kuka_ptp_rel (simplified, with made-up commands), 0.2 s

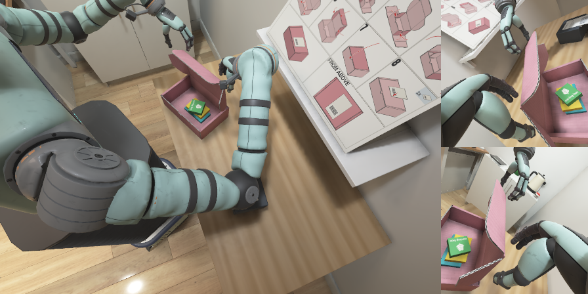R joints 42 36 -21 103 102 -98 13, 477 -113 967, -8 12 -99, 43 90 7, 53, tips 13 6 104, 18 72 106, 3 72 106. L joints 39 35 -20 109 96 -98 22, 465 103 967, -7 -13 -99, -53 84 -8, 53, tips 12 -7 105, 18 -72 106, 4 -72 105. Torso joints 273. Base. Camera 147 -422 1506, 27 27 -92, 72 -70 1

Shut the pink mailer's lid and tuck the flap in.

R: PTP_REL {A1 -0.59, A2 -0.41, A3 -0.17, A4 -0.59, A5 -0.80, A6 0.45, A7 -0.71}
R: GRIP(53.7)
L: PTP_REL {A1 -0.25, A2 -0.56, A3 -0.27, A4 -1.23, A5 -0.43, A6 0.36, A7 -1.63}
L: GRIP(52.4)
